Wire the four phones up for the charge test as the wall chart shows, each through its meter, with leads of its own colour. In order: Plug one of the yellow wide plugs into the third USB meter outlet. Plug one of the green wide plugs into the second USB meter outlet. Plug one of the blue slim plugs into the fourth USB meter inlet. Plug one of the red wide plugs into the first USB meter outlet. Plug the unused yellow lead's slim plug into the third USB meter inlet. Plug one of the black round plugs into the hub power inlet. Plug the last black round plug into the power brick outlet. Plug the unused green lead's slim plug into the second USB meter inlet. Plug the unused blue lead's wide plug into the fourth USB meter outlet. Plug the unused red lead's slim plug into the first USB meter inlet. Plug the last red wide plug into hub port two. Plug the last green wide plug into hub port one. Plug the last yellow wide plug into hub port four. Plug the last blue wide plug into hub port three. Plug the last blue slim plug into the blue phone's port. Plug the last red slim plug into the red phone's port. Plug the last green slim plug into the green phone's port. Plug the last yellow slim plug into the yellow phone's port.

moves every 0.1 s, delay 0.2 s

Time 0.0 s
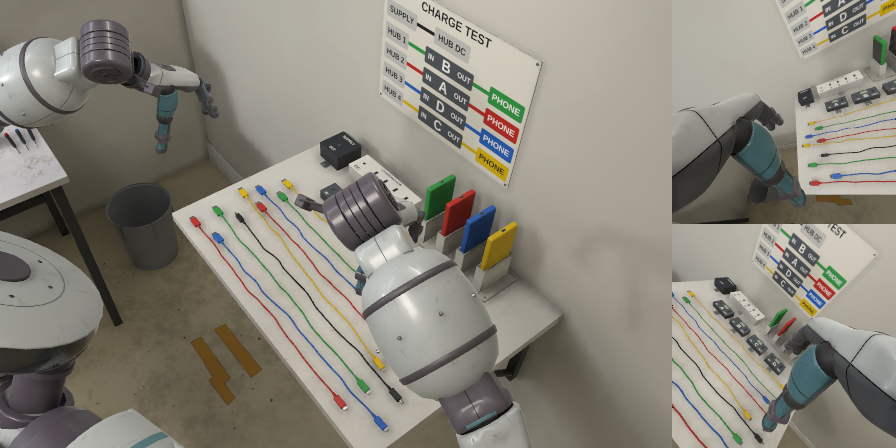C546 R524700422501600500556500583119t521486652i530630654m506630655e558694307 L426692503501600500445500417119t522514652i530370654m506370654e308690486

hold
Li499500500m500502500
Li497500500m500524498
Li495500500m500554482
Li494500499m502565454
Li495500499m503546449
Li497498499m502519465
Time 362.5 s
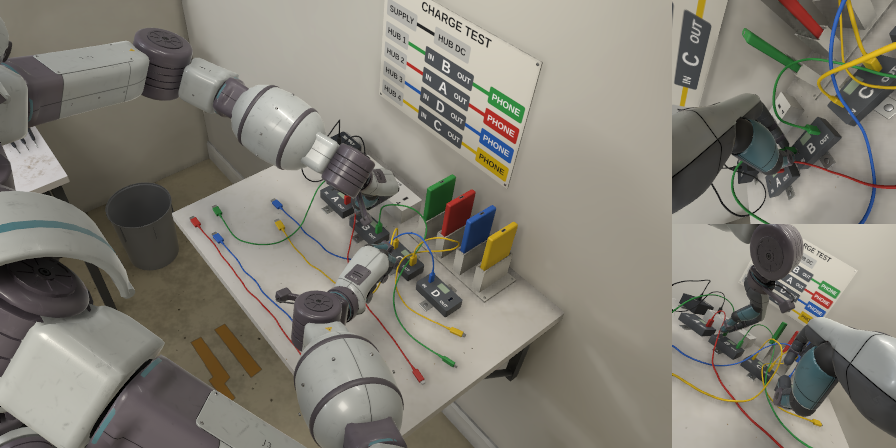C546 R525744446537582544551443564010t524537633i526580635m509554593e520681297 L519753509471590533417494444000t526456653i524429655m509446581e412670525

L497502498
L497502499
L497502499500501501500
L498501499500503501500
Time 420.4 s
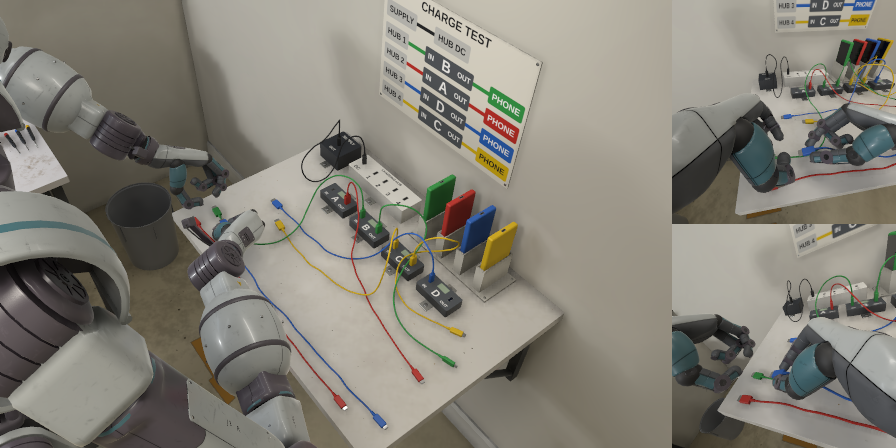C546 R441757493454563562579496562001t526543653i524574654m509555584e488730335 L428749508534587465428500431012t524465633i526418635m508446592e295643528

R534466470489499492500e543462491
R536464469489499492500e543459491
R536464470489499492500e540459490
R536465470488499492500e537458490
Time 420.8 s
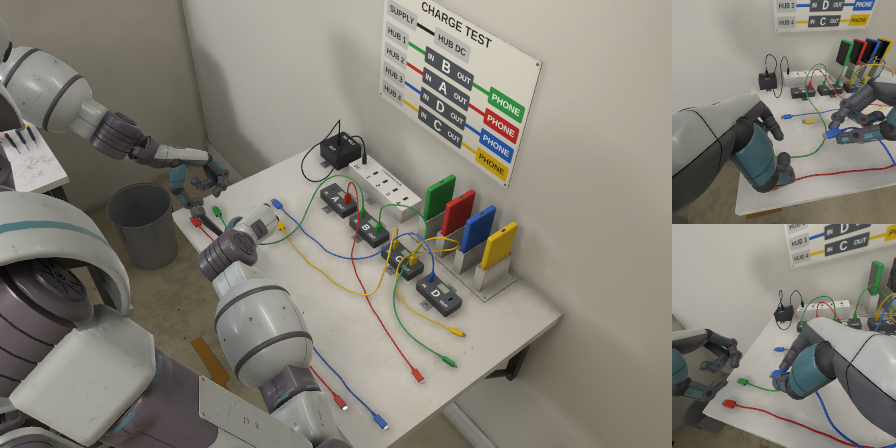C546 R452746483459573555578497563001t526543653i524574654m509555584e500719331 L428749508534587465428500431012t524465633i526418635m508446592e295643528

R537464470488499492500e534457491
R540468472488499492500e531456490
R544474474488499491500e528457489
R550481480488499491500e524459490
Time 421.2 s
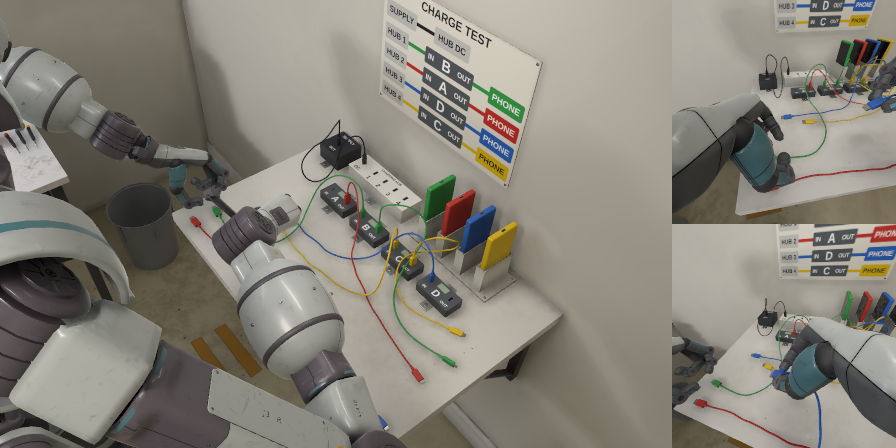C546 R467732470468584543577497563001t526543653i524574654m509555584e515703327 L428749508534587465428500431012t524465633i526418635m508446592e295643528

R554490485488499492500e519464491 L501500499
R557496489488499492500e516468493 L510497493503501499500
R558497490488499492500e513471494 L521492486506502497500
R557498490489500492500e511474496 L532489477509503497500
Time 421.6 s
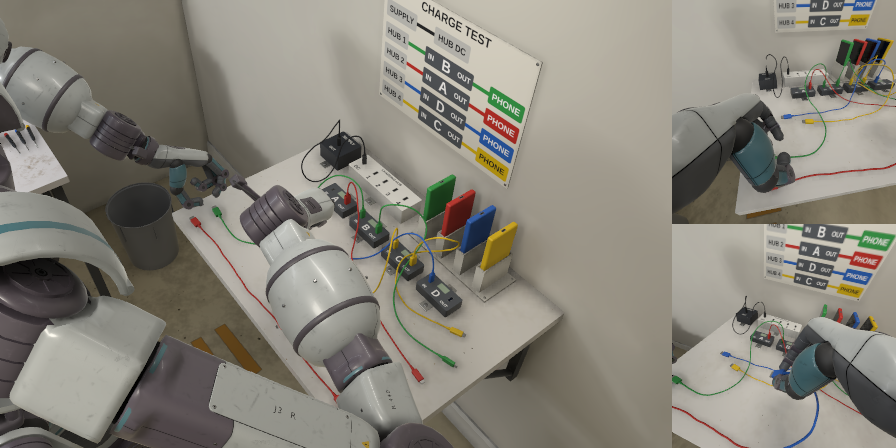C546 R490724460479594527576499564001t526543653i524574654m509555584e526684321 L429749508534587465428501431012t524465633i526418635m508446592e295644528

R557499490489500492500 L539487472512503496500e531526512
R556500490489499492500 L543486469513503496500
R557499491489499492500 L543485469513503496500
R556499491490500492500 L543487469513503496500
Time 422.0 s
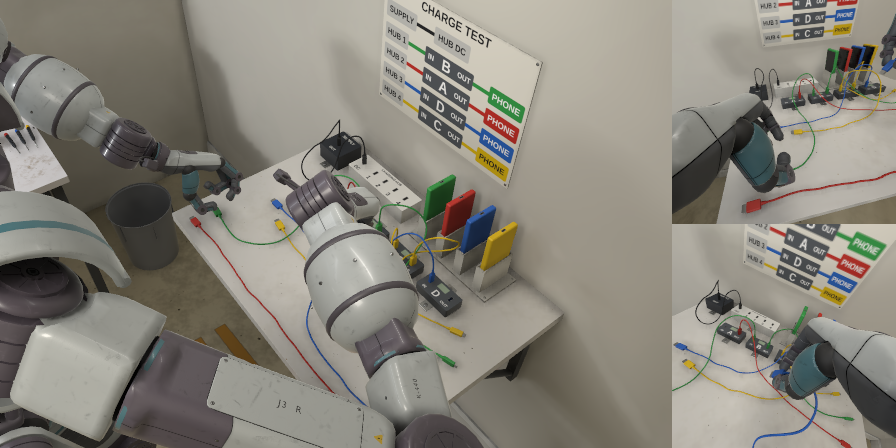C546 R511724456488598514576500565001t526543653i524574654m509555584e529677320 L440745500537589474426511434012t524465633i526418635m508446592e303650531

R556500491490500491500 L544489470513504496500e549536508
R556500491489499491500e506483505 L546494473513504495500e554536505
R556500491489499491500e506484507 L548498477514503495500e556536502
R556503491489500491500e505488508 L549503480514503496500e556537498
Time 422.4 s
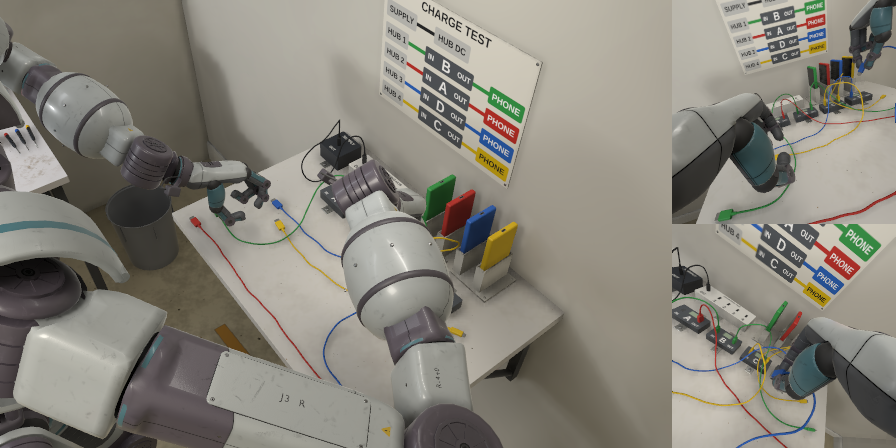C546 R534724451499600499576501566001t526543653i524574654m509555584e532670320 L458740488541591488424527441012t524465633i526418635m508446592e321664536

R551513491488500491500e504495511 L550506481513503496500e556535495
R538528495488500491500e502503517 L550507482513504495500e554532492
R522544498488499490500e499513521 L550508483513504495500e553529489
R508553500490499491500e496520521 L549509484513503496500e552527487
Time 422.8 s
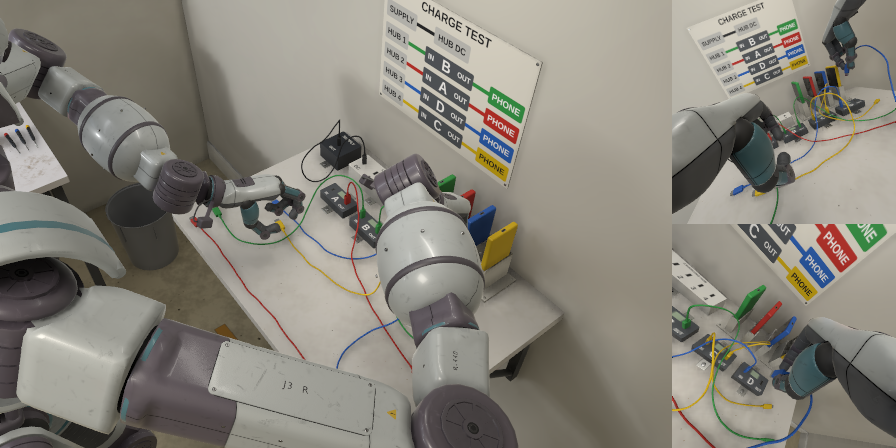C546 R560727447512597481575504566001t526543653i524574654m509555584e534665325 L481741480546589505423543453012t524465633i526418635m508446592e349682534

R500550501492499493500e495521519 L548507484512503496500e549523486
R498539501e495516513 L540505486510503496500e540517487
R498527500499500498500 L529505489508502497500e529512489
R499513500 L516503495505501498500
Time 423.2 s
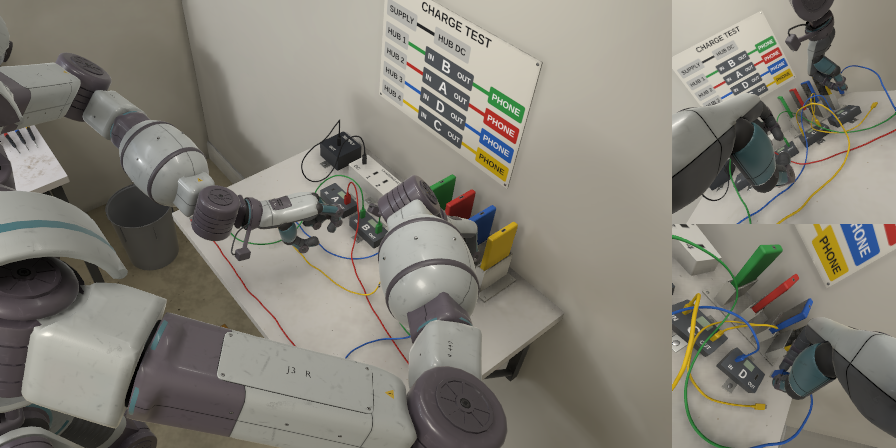C546 R564746446522592468575505566001t527543653i524574654m509555584e533673333 L501744474551584518424554465012t524465633i526418635m508446592e369691529

L505501498
hold
R499500500
hold
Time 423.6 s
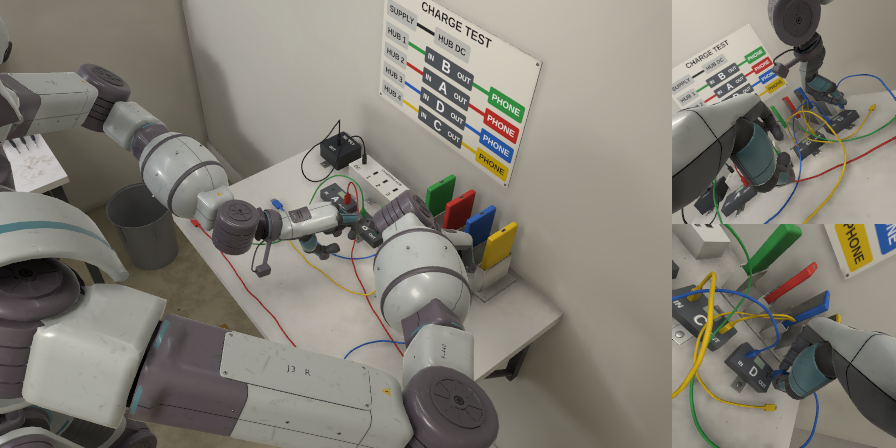C546 R564751446523592468575505566001t527543653i524574654m509555584e532674333 L507744472553582522424558469012t524465633i526418635m508446592e373693527

hold
hold
hold
R501502501500502501500
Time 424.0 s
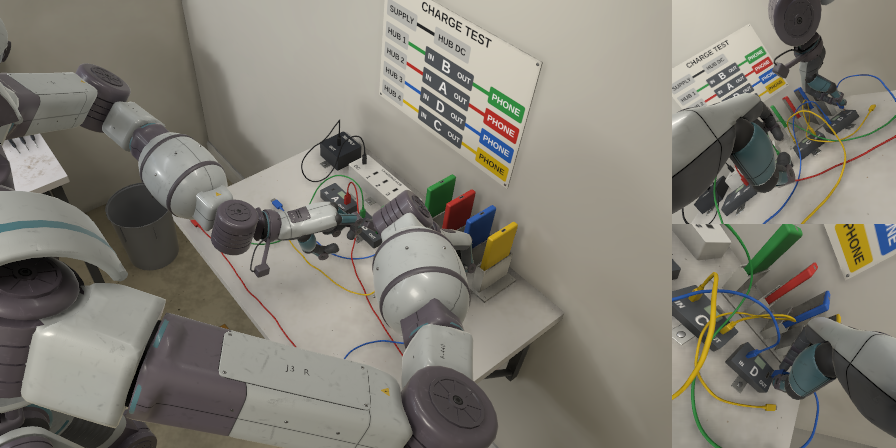C546 R564751446523592468575504566001t527543653i524574654m509555584e532674333 L507745472553582522424558469012t524465633i526418635m508446592e373693527

R502504501499503502500
R501505501
R500504501500501501500
R499503500
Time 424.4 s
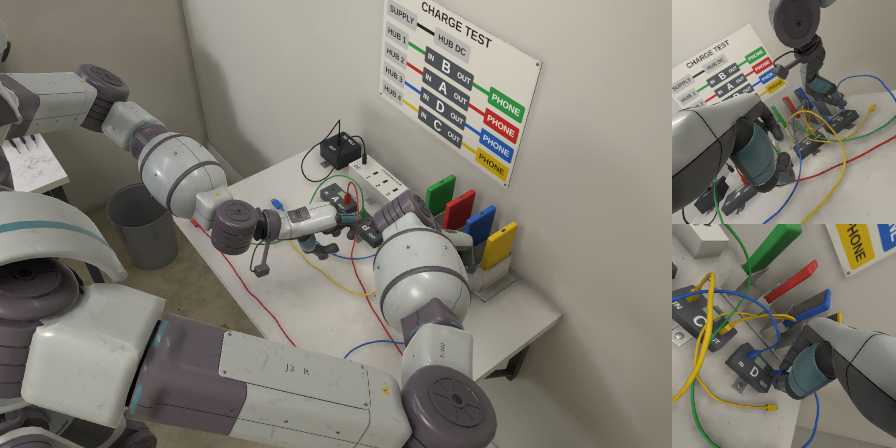C546 R564752446521592467577506564001t527543653i524574654m509555584e532675334 L507744472553582522424558469012t524465633i526418635m508446592e373693527

R499502499
R498502498
R497502498
R497501498
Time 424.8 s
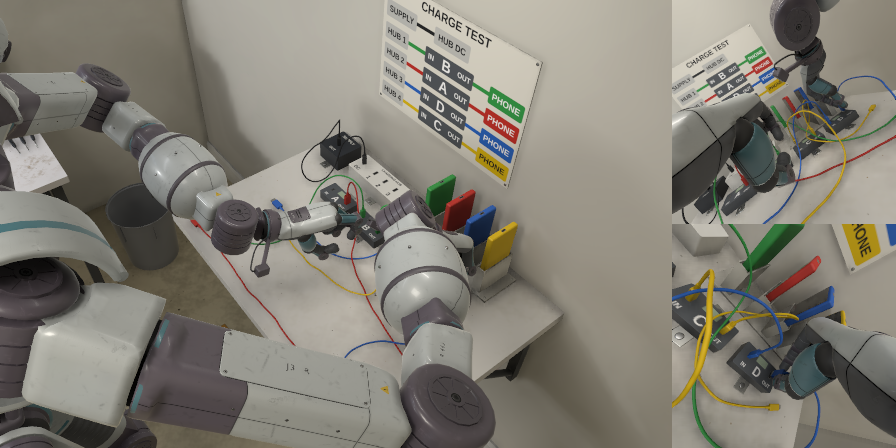C546 R564753446520592467577506563001t527543653i524574654m509555584e532675334 L507744472553582522424558469012t524465633i526418635m508446592e373693527

R498501498500499500500
R499501499500497500500
R499501499500495500500
R501501500
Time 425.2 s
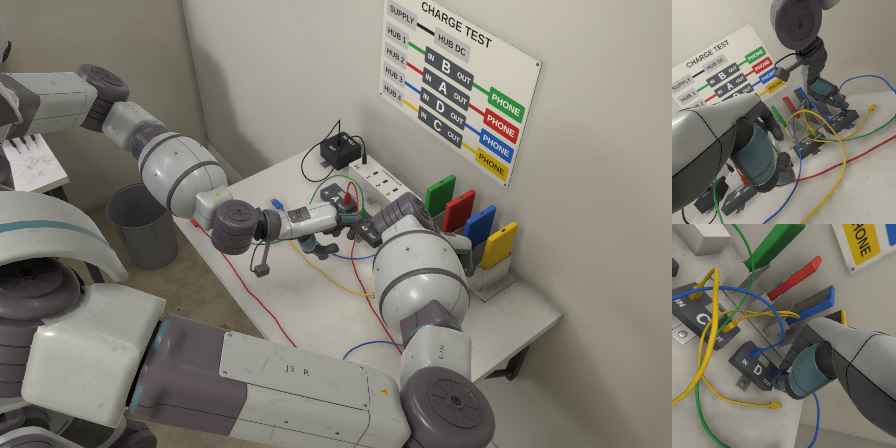C546 R563754445520592467577506564001t527543653i524574654m509555584e531676334 L507745472553582522424558469012t524465633i526418635m508446592e373693527

R503502501
R503502502499505501500
R503502502499510500500
R501503501500506500500
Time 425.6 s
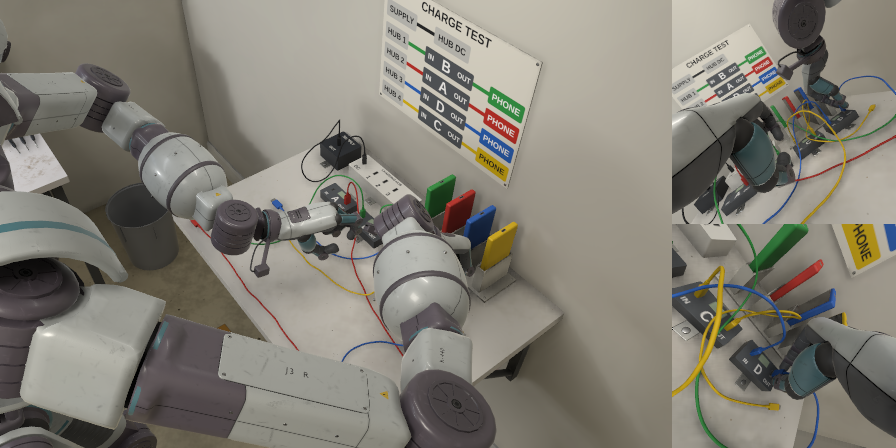C546 R564754446522592468574506567001t527543653i524574654m509555584e531676334 L507744472553582522424558469012t524465633i526418635m508446592e373693527

R500503500500498500500
R500502498
hold
hold
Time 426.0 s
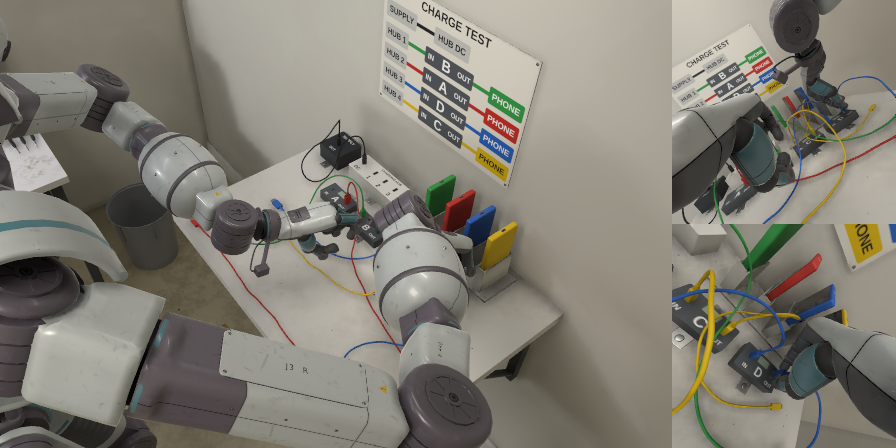C546 R564754446520592466577506563001t526543653i524574654m509555584e531676334 L507744472553582522424558469012t524465633i526418635m508446592e373693527

hold
hold
R501502500500499500500t500517494
R501503500t498517494
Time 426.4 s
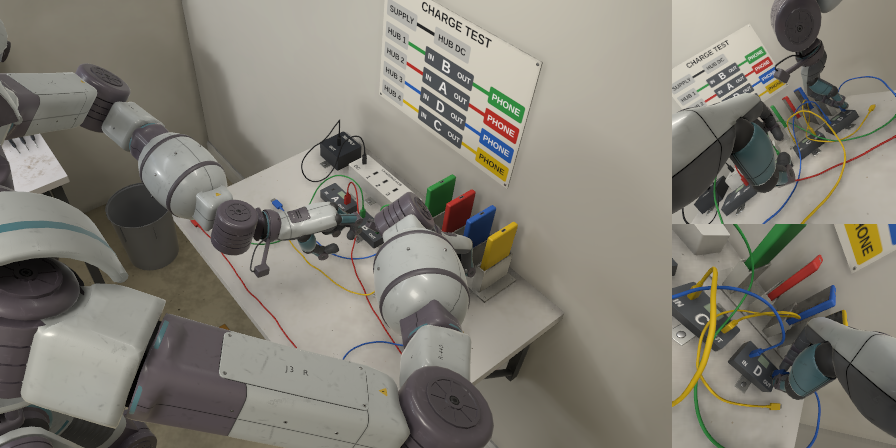C546 R564754446520592467577506563001t526543653i524574654m509555584e531676334 L507745472553582522424558469012t524465633i526418635m508446592e373693527

R501503500500501500500t497517494
R501504500500503500500
R500505499
R499505498t502516495
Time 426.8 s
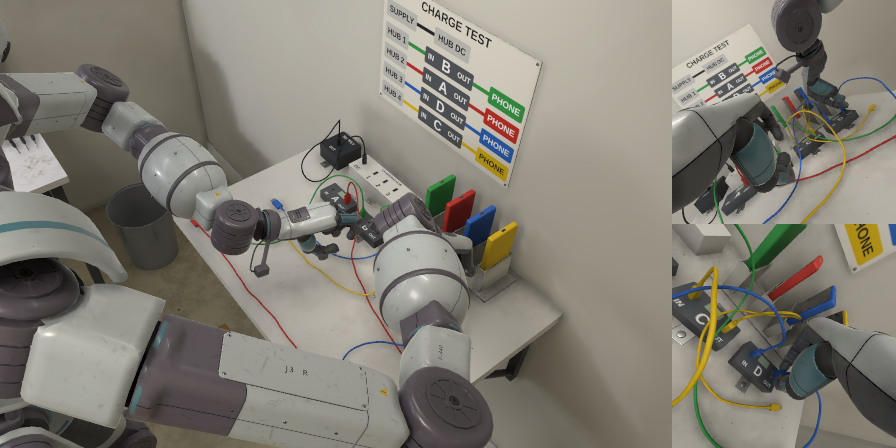C546 R564754446520592467577506563000t523544653i524574654m509555584e531676334 L507744472553582522424558469012t524465633i526418635m508446592e373693527

R498506498
R498506498
hold
hold
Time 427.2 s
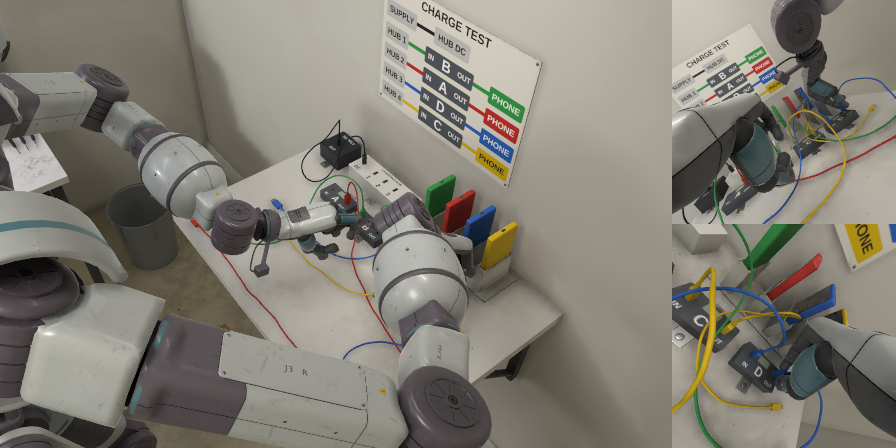C546 R564754446520592467578506562000t522544653i524574654m509555584e531677335 L507744472553582522424558469012t524465633i526418635m508446592e373693527

hold
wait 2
R499505498499501501500
R499504499499503501500e501499504
R499504499499506500500
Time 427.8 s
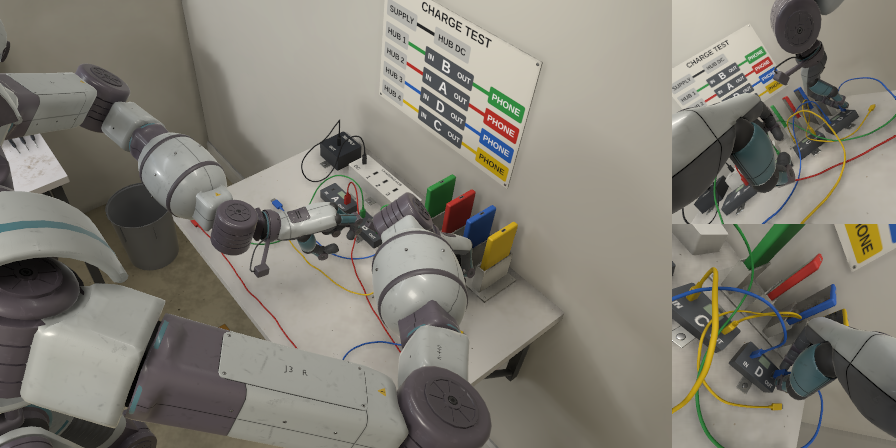C546 R563755446520592467578505562000t522544653i524575654m509555584e531677335 L507745472553582522424558469012t524465633i526418635m508446592e373693527

R499504499499507500500
R499504499500502500500
R499504499500495501500
R499504498499491501500
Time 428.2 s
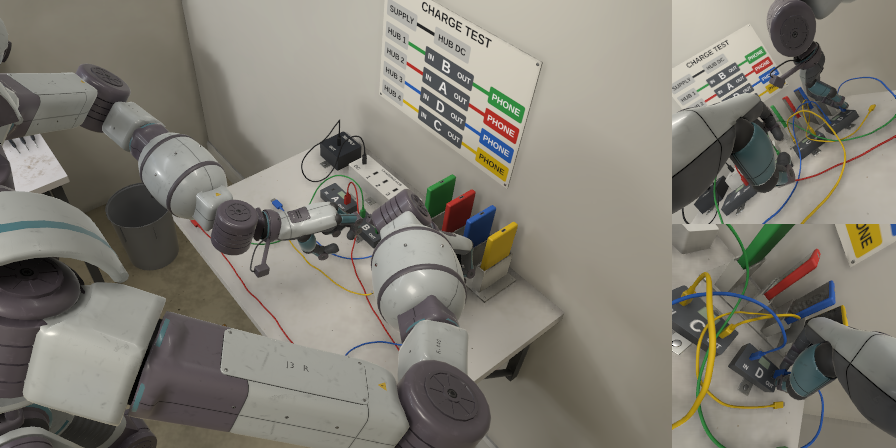C546 R563755446518592465582505556000t522544653i524575654m509555584e531677337 L507745472553582522424558469012t524465633i526418635m508446592e373693527

R499504497499492500500
R499505498500498500500
R499505499500504501500
R499506499499505501500
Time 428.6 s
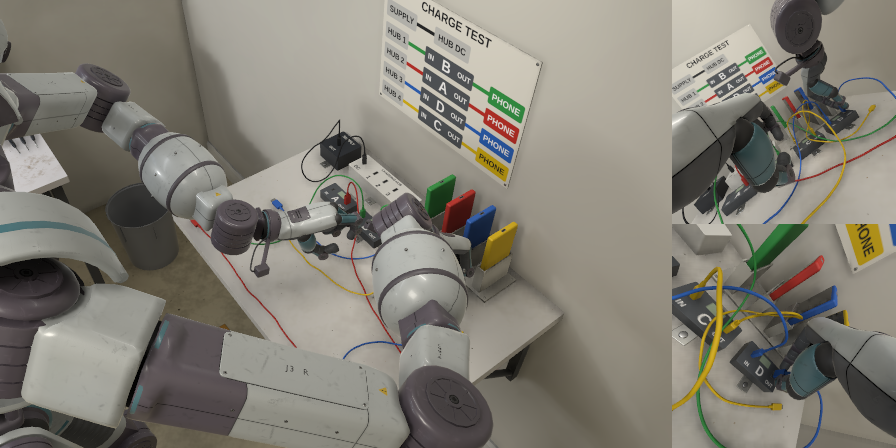C546 R563755446521592467577505563000t523544653i524575654m509555584e531677334 L507744472553582522424558469012t524465633i526418635m508446592e373693527

hold
R499506498
hold
hold
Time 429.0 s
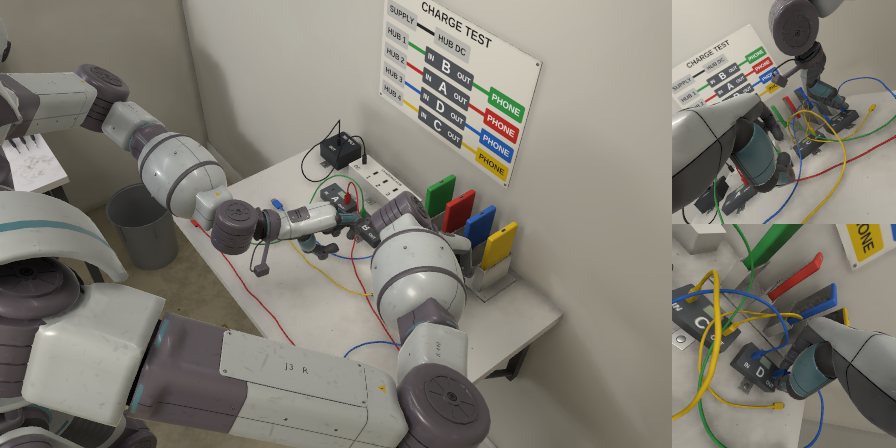C546 R563755446519592466580506560000t522544653i524575654m509555584e531677336 L507744472553582522424558469012t524465633i526418635m508446592e373693527

hold
hold
Rt504522493
Rt505524492
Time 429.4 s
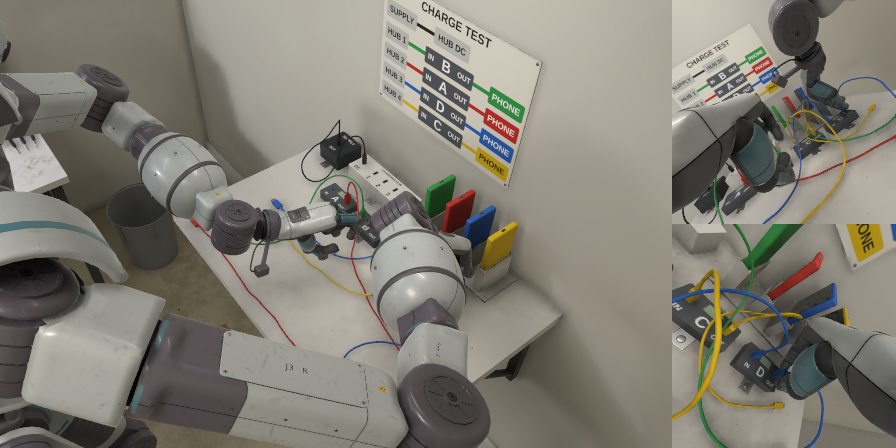C546 R563755446519592466580506560000t522544653i524575654m509555584e531677336 L507744472553582522424558469012t524465633i526418635m508446592e373693527

hold
hold
Rt504520493i503479493
hold
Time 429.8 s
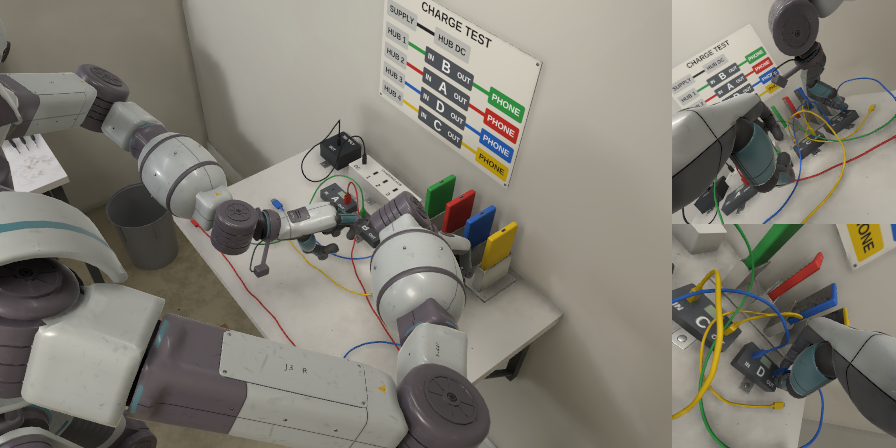C546 R563755446519592466580506560000t523547652i524577655m509555584e531677336 L507744472553582522424558469012t524465633i526418635m508446592e373693527

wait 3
R500506498
R500507497
R500508497
R500509497
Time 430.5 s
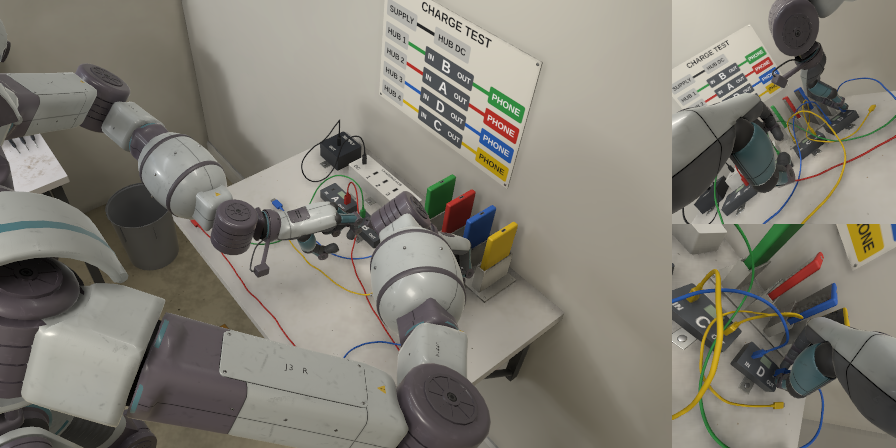C546 R563755446519592466580506560000t523547652i523577655m509555584e531677336 L507744472554582522424558469012t524465633i526418635m508446592e373693527

R500509497
R500510497
R500510497
R499511497
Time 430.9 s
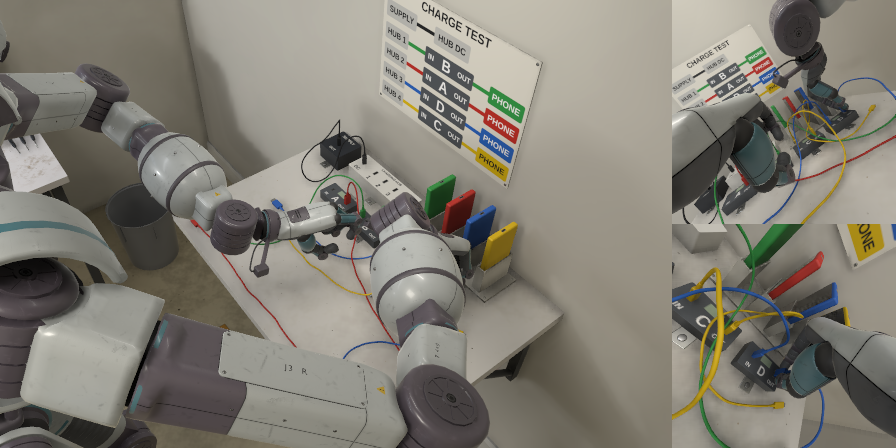C546 R563755446519592466580505560000t523547652i523577655m509555584e531678336 L507744472554582522424558469012t524465633i526418635m508446592e373693527

hold
hold
hold
hold
hold
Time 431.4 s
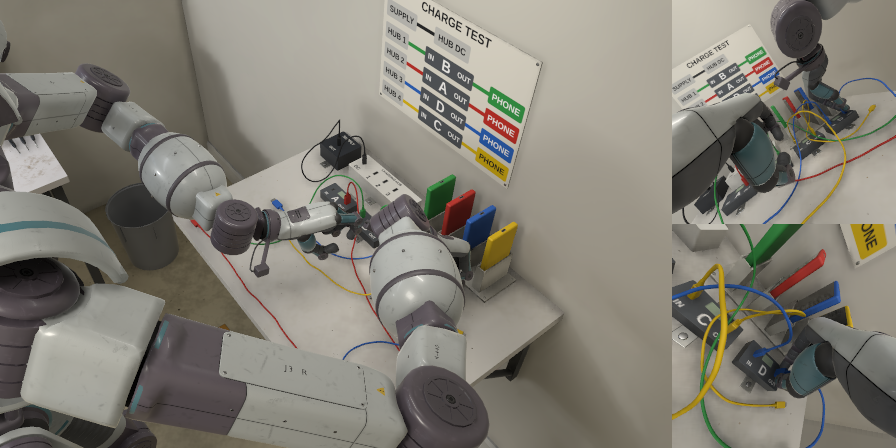C546 R563756446519592466580505560000t523547652i523577655m509555584e531678336 L507744472553582522424558469012t524465633i526418635m508446592e373693527

R500505498t502510497i502489497
R500503499t500499500i500499500
Ri500501500
hold
R501501499t500499500
Ri500500499
R500500500t500495500i499504500m500500501
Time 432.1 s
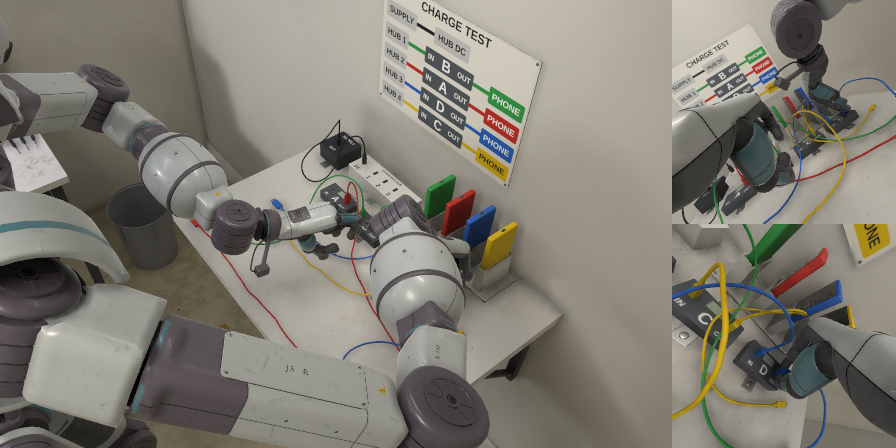C546 R562757446519592465580506560001t523545653i523579655m509555584e531678336 L507744472553582522424558469012t524465633i526418635m508446592e373693528

Rt500487500i499509499m500499504
Rt499487501i499509500m500498505
R500499500t499491500i500504500m500499504
R498491503t499496500i500499500m500500503e503494502
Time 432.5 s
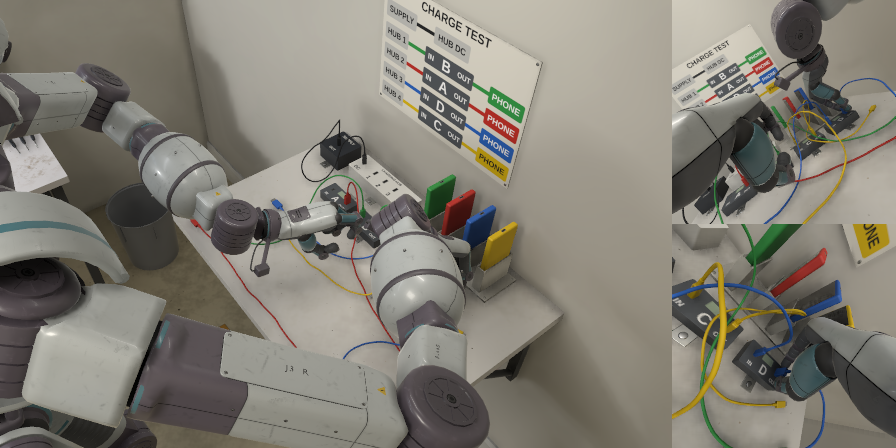C546 R563756446519592465580506560009t523539653i523584655m509554585e531678336 L507744472554582522424558469012t524465633i526418635m508446592e373693528

R495483506501500499500i500498500m500500503e504491503 L500501500
R492480506504500495500m500501503
R489482503507500490500
R488485500510500487500m500501502
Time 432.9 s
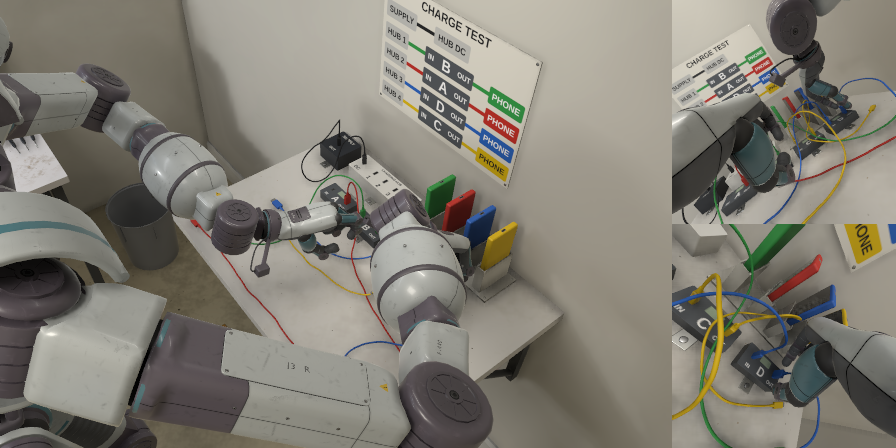C546 R562752447520592467580504560019t522530653i522587655m509553591e532676336 L507744472554582522424558469012t524465633i526418635m508446592e373693528

R489488499511500486500
R493494498507500490500
R497499499
hold
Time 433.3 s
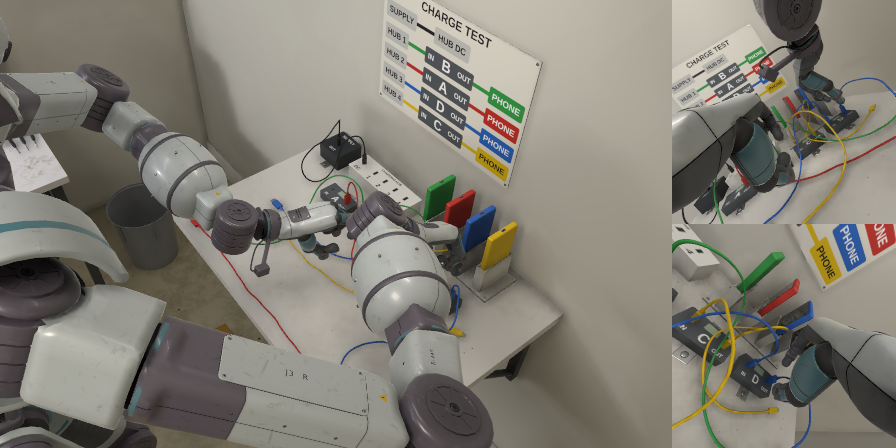C546 R558745448536591479579482559020t522530653i523587655m509554593e530678330 L507744472554582522424558469012t524465633i526418635m508446592e373693528

R500502501500500500500
R499501500
hold
hold
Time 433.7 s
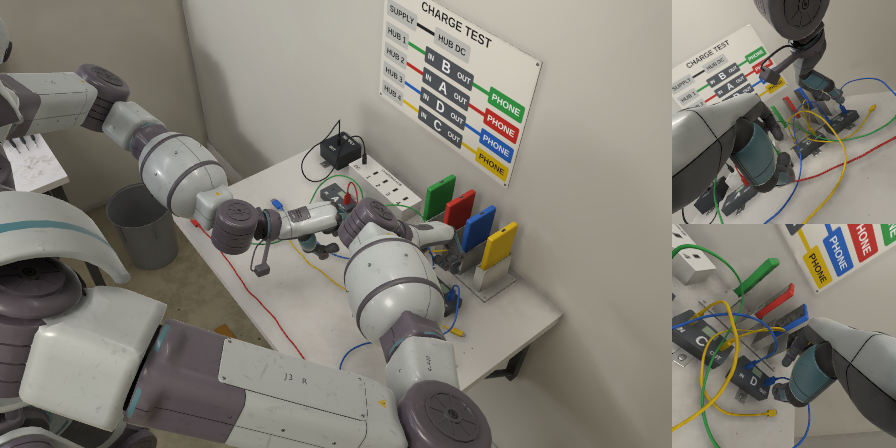C546 R558745448538590480578480559020t522530653i523587655m509554593e530678330 L507744472553582522424558469012t524465633i526418635m508446592e373693528

hold
hold
hold
Ri505510500m499498504
Rm499503510
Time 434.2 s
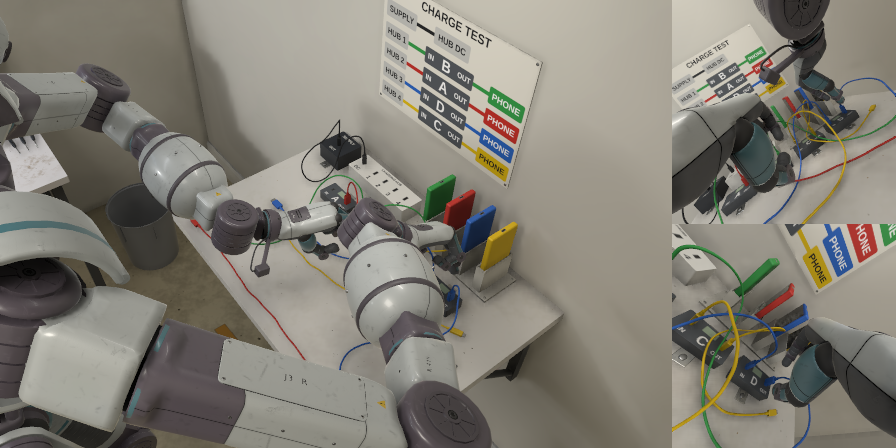C546 R558745448538590480578480559020t522530653i523587655m509554593e530678330 L507744472553582522424558469012t524465633i526418635m508446592e373693528

Ri506510500m499504510
Rm499505510
Rm499505510
Rm500506510
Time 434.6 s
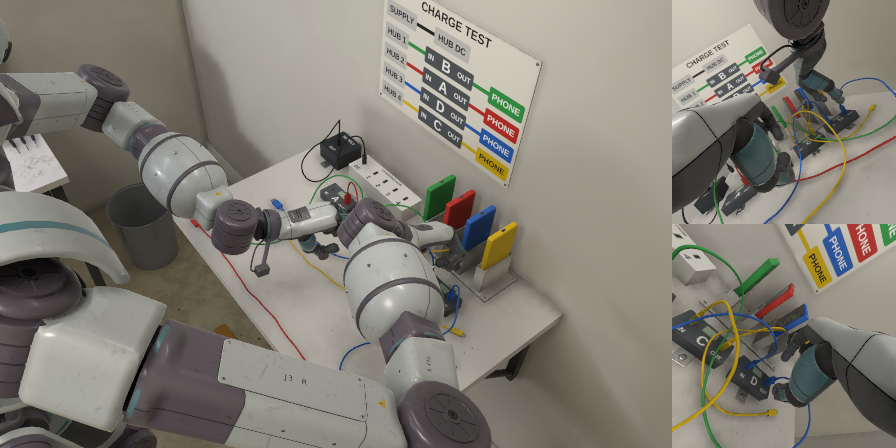C546 R558745448538590480578480559027t522530653i529598655m507557605e530678330 L507744472553582522424558469012t524465633i526418635m508446592e373693528

Rm500507509
Rm500508509
Rm500508509
Rm500509509
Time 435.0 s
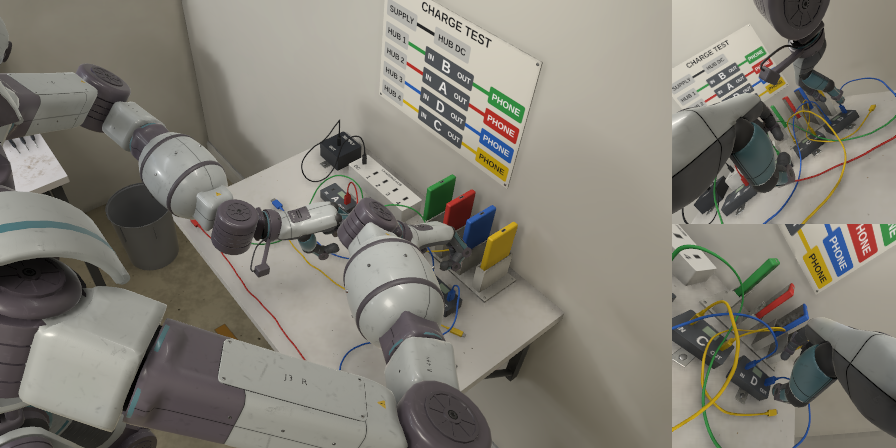C546 R558745448538590480578480559031t522530653i530599655m507564616e530678330 L507744472553582522424558469012t524465633i526418635m508446592e373693528

Rm500510508
Rm499509507
Rm499507506
Rm500504505
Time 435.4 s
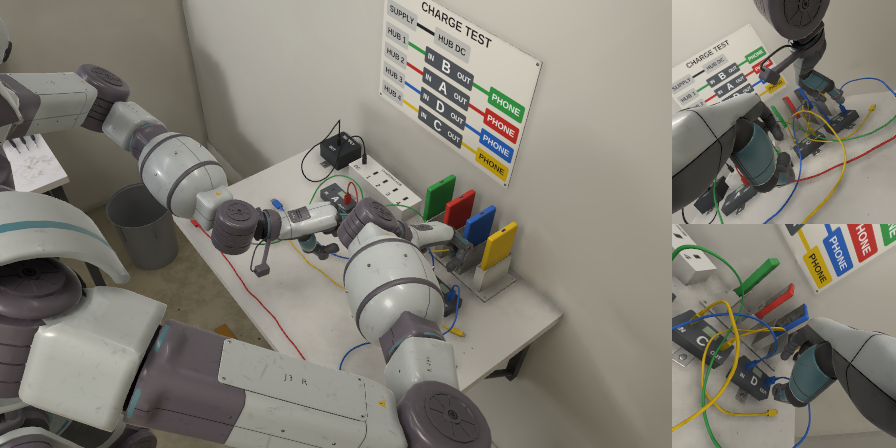C546 R558745448538590480578480559037t522530653i530599655m507576628e530678330 L507744472553582522424558469012t524465633i526418635m508446592e373693528

Rm500503505
Rm500502505
Rm500502505
Rm500503504
